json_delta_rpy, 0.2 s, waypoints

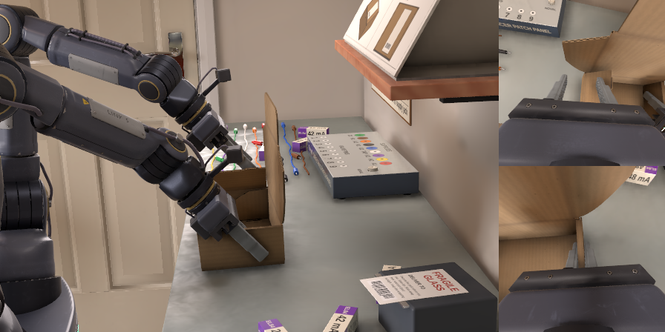R 507 -112 28, 66 -1 -75, -1 -100 0, 9. L 512 109 117, 67 -2 -74, 0 -100 3, 56. Base. Camera 402 -1260 483, 8 96 -26, 99 -10 -5

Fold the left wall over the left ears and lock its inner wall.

{"right": {"position": {"x": 0.7, "y": 0.7, "z": -1.1}, "rotation": {"roll": -0.7, "pitch": -0.6, "yaw": 0.2}, "grip": 0.00}, "left": {"position": {"x": -1.3, "y": -17.4, "z": -23.5}, "rotation": {"roll": 1.7, "pitch": 0.0, "yaw": -0.2}}, "base": {"forward": 0.1, "left": -0.1, "turn_left": 0.0}}
